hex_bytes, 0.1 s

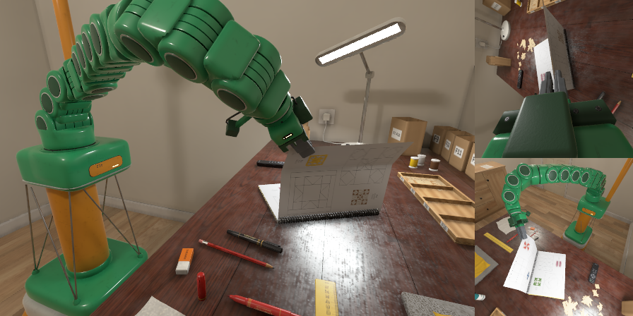R 137 133 481, 58 65 49, 12 52 -84, 8. Camera 1103, 0 30 95, 100 1 0

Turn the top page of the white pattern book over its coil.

81390D7E17C687B7D7960
